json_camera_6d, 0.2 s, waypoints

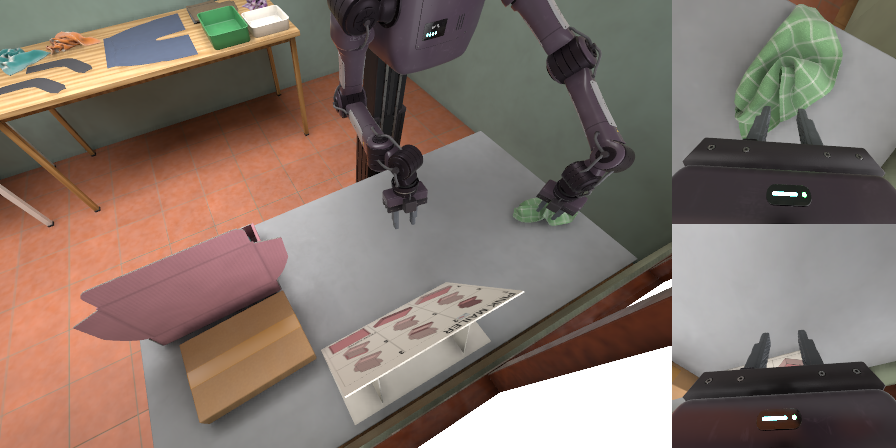R 199 -6 895, 14 70 70, 96 -26 6, 40. L 690 -39 1001, 19 42 89, 71 57 -42, 38. Base. Camera 885, -4 -56 -83
{"right": {"position": [0.199, -0.006, 0.895], "rotation": [-0.222, -0.667, 0.711, 0.965, -0.256, 0.061], "gripper": 0.040}, "left": {"position": [0.690, -0.039, 1.001], "rotation": [0.678, -0.709, 0.192, 0.711, 0.566, -0.419], "gripper": 0.038}, "base": [0.000, 0.000, 0.000]}

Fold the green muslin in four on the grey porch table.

{"right": {"position": [0.184, -0.004, 0.895], "rotation": [-0.260, -0.657, 0.707, 0.956, -0.280, 0.092], "gripper": 0.040}, "left": {"position": [0.693, -0.034, 1.009], "rotation": [0.678, -0.709, 0.194, 0.711, 0.565, -0.420], "gripper": 0.038}, "base": [0.000, 0.000, 0.000]}
